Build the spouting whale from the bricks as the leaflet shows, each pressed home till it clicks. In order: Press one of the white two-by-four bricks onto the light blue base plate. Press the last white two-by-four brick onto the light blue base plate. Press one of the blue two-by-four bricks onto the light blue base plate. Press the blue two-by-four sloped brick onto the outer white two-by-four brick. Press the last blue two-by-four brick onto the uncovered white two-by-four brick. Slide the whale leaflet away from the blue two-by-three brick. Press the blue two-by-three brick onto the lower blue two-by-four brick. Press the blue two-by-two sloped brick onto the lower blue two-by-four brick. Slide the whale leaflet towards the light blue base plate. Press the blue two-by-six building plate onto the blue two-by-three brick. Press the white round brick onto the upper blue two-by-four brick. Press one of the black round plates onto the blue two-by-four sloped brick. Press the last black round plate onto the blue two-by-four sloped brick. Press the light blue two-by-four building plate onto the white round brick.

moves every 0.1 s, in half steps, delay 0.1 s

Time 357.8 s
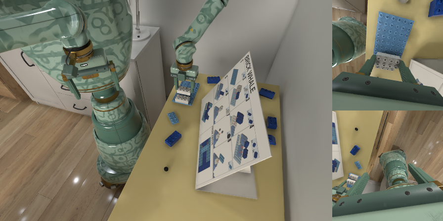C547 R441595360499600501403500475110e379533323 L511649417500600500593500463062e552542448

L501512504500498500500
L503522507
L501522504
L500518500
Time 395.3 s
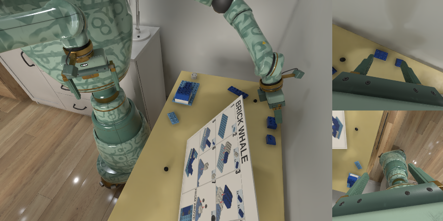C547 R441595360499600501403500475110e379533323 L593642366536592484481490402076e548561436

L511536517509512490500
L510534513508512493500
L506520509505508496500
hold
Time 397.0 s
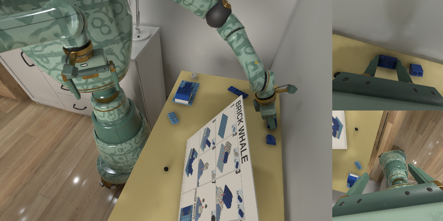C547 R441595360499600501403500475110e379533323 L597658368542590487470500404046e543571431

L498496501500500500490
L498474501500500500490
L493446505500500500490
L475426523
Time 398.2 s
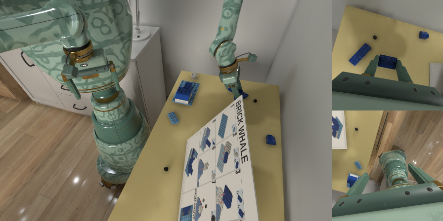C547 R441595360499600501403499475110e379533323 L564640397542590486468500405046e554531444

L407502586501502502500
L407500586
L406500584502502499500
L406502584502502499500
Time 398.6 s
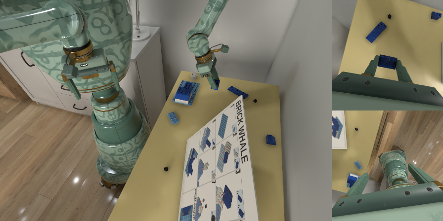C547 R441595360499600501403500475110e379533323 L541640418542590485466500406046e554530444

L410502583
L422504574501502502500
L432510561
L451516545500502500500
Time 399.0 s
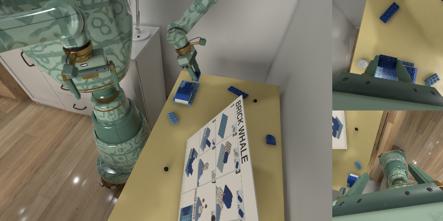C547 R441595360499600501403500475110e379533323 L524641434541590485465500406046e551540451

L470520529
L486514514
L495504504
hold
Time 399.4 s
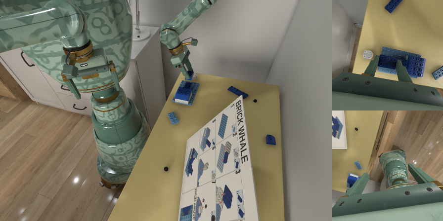C547 R441595360499600501403500475110e379533323 L520644437541590484464500407046e550545454

hold
hold
hold
L502500499
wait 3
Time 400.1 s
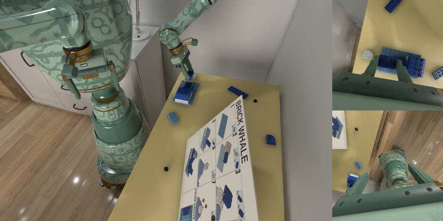C547 R441595360499600501403500475110e379533323 L520644437541590484464500407046e550545454

L501512497
L501526497497498499500
L499526498
L500518500
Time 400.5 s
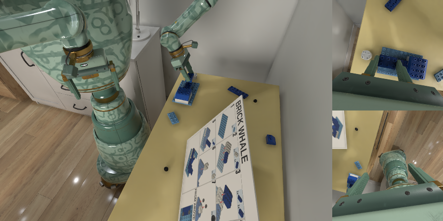C547 R441595360499600501403500475110e379533323 L520648437542589484465499406046e548548456

L500510500
hold
L500502500
L500504500
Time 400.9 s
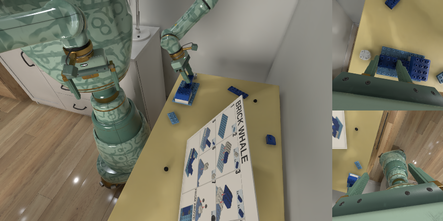C547 R441595360499600501403500475110e379533323 L520650437541590484465499406046e548549456

L498508501
L498512501
hold
L498514501
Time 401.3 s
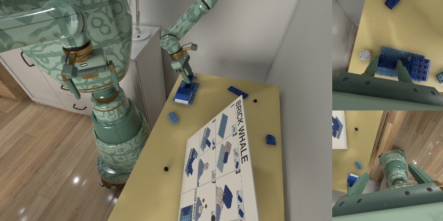C547 R440595360499600501403500475110e379533323 L520650437542589483465499406046e548549456

hold
hold
L498506501500500500500
L498500501
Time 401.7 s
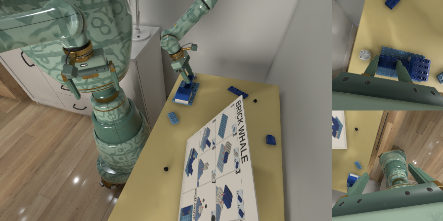C547 R440595360499600501403500475110e379533323 L520650437542589483465499406046e548550456

hold
L498500501
L498500501499500498500
L498500501
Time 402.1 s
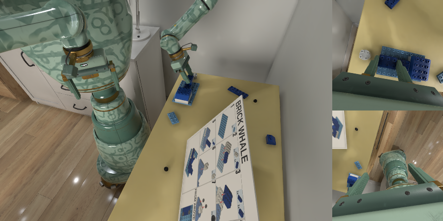C547 R441595360499600501403500475110e379533323 L520650437543589483465499406046e547550457

hold
L500500500
L500506500
L501510502
hold
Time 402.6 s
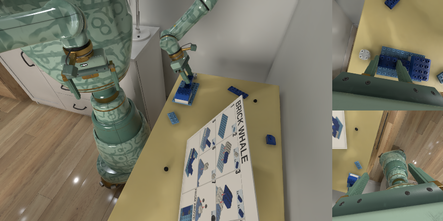C547 R441595360499600501403500475110e379533323 L520650437543589483465499406046e547551457

hold
L500502500
L500500500500500500516
hold
hold
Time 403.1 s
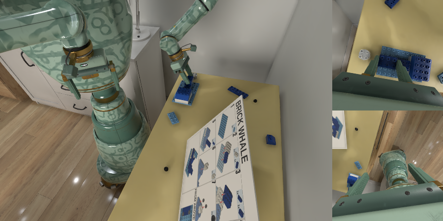C547 R441595360499600501403500475110e379533323 L520651437543589482465498406062e547551457

hold
L500494500
L501472497
L509452486500500500497
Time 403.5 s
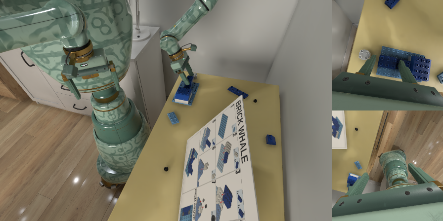C547 R441595360499600501403500475110e379533323 L520649436543589482465498406062e548549456

L537456451500498500500
L564474417500496500500
L578488398
L582494397500496500500
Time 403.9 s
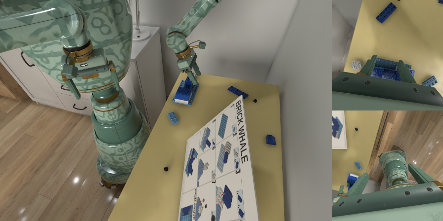C547 R441595360499600501403500475110e379533323 L530642424543589483466499406059e551541450

L580496398501496502500
L580498398501496502500
L580498398
L582498397500496500500
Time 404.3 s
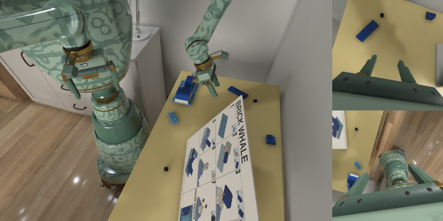C547 R441595360499600501403500475110e379533323 L548642401543589485469499405059e553536446

L581498399500496500500
L579498400500496500500
L581498399
L582500401500496500500
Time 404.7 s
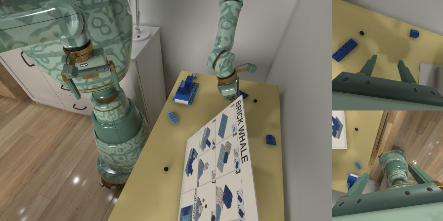C547 R441595360499600501403500475110e379533323 L568642376542590487472499404059e551552443

L580502402
L577506405501496497500
L567518418
L550530437501498497500
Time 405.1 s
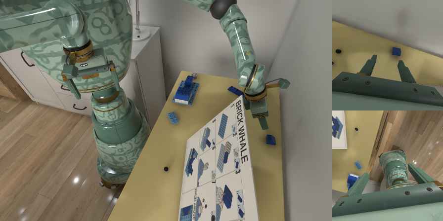C547 R441595360499600501403500475110e379533323 L582643357542590489475500403059e547565432

L532540462
L515540483
L505526496
hold
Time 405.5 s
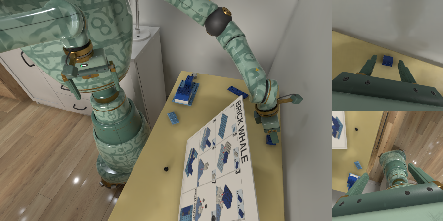C547 R441595360499600501403500475110e379533323 L589651349542590489475500403059e541573419

hold
L499500503500500500500
hold
hold
L505506496500498500500
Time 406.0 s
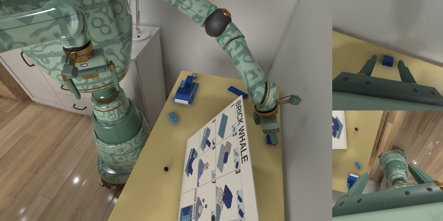C547 R441595360499600501403500475110e379533323 L589651349542590489475500403059e541574418

L507514491
L503526492
L502532499
L501526502
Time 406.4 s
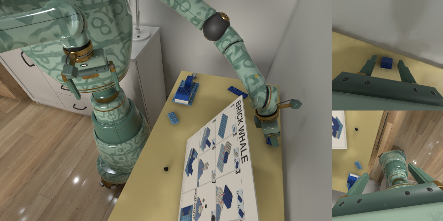C547 R441595360499600501403500475110e379533323 L590655348542590489476500403059e539576415

L499514503500500500460
L498506501500500500460
L500502500500500500460
L500500500500500500490
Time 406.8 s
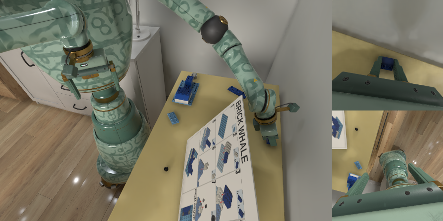C547 R441595360499600501403500475110e379533323 L590658348542590489476500403031e537577412

L498496501500500500490
L498474501500498500490
L497450503
L486446514499492503500
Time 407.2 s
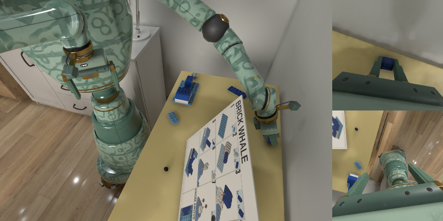C547 R441595360499600501403500475110e379533323 L589653348543590490477500403031e540575416

L475452525500486504500
L471456531500484504500
L469460531500484504500
L463474538500480506500
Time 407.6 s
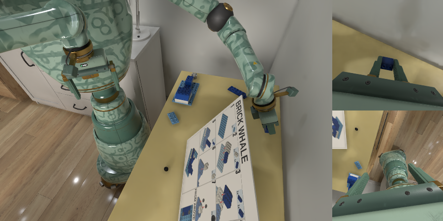C547 R441595360499600501403500475110e379533323 L584644353541591493486499401031e543571423

L457488543498476507500
L456494545498474507500
L451496549500472506500
L436498566501464508500
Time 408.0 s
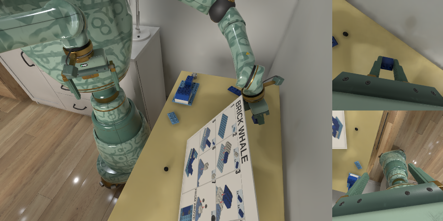C547 R441595360499600501403500475110e379533323 L575641363538592499504498400031e546567431

L419500583501454508500
L410500593501450508500
L410502593502450506500
L408502594504448505500
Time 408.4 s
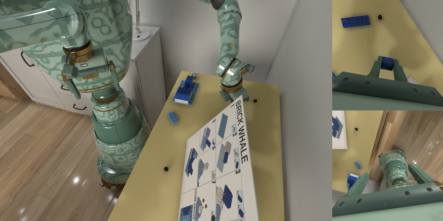C547 R441595360499600501403500475110e379533323 L556641383532594512540498408031e549558441

L408500594505446502500
L408500594507448502500
L408502594506448500500
L407502597507448497500
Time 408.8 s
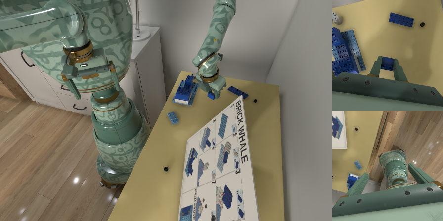C547 R441595360499600501403500475110e379533323 L536641403524594526572501430031e550553445

L408500594509448496500
L419502583509454494500
L432508572507462495500
L451514551505474496500
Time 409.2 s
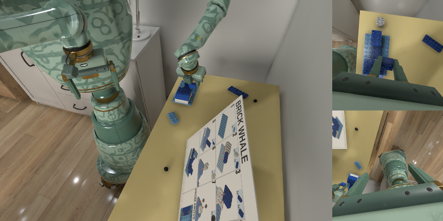C547 R441595360499600501403500475110e379533323 L521642420518591537589500455031e550553447

L469518531506484498500
L484512515504490499500
L495504504
hold
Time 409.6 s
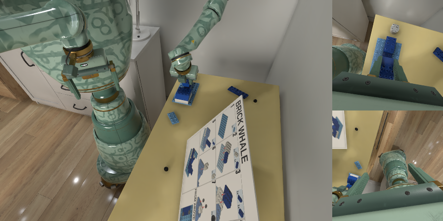C547 R441595360499600501403500475110e379533323 L515645425515590541594500465031e548557449

hold
L501514504498502501500
L502528506498504501500
L500526504
L497518499
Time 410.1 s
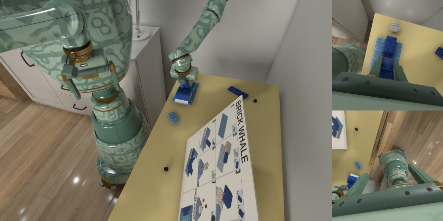C547 R441595360499600501403500475110e379533323 L515649426516590540593500464031e546560450

L497512497
L499508498
L500506500
L500506500
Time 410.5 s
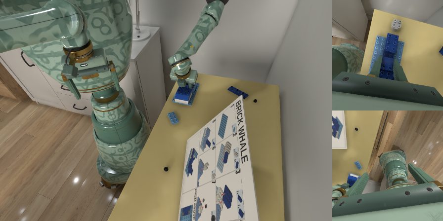C547 R441595360499600501403500475110e379533323 L515651426516590540593500464031e546562450

L500512500
L500518500
L500516500
hold
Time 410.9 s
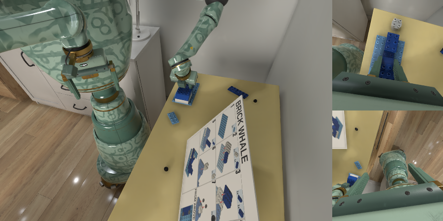C547 R440595360499600501403500475110e379533323 L515652426516590541593500464031e545563450

hold
L500506500500500500500
L500500500
hold
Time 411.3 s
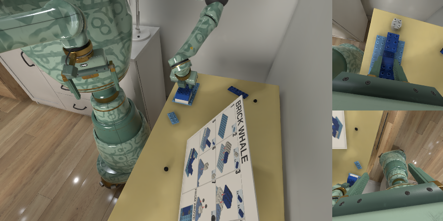C547 R441595360499600501403500475110e379533323 L515652426516590541593500464031e545563450

L501498502500500500516
hold
hold
hold
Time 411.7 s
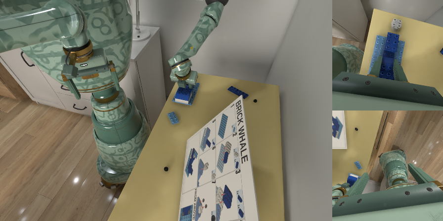C547 R441595360499600501403500475110e379533323 L515652426516590541593500464031e545562450

hold
hold
L498496501
L499474498
L503448492498500501503
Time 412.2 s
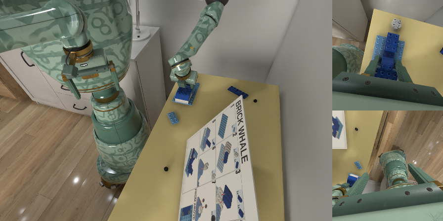C547 R441595360499600501403500475110e379533323 L515651426516590541593500464047e545562450

L522430468490498508500
L541422441482496514500
L554424423477494518500
L560428416476494520500
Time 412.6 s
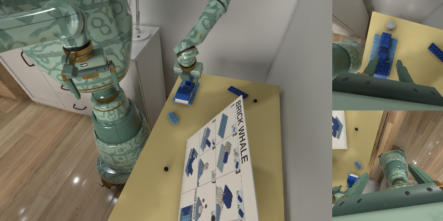C547 R441595360499600501403500475110e379533323 L519638419511593534594502465050e552545447

L563430413474494521500
L562430411474492521500
L563430413472490522500
L561430414470490522500
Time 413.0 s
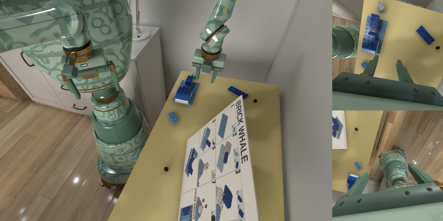C547 R441595360499600501403500475110e379533323 L532622401494598517595511469050e553518441

L559428415468488523500
L558426413467486526500
L553426410467484530500
L545430407466482533500
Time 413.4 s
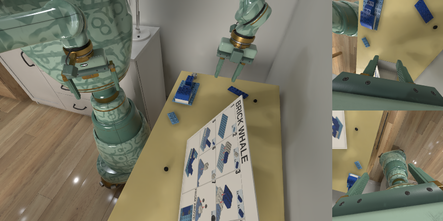C547 R441595360499600501403500475110e379533323 L545607382476597493594522475050e551511444

L527440395469482531500
L509456391476486527500
L498474406486490518500
L493488428494494511500
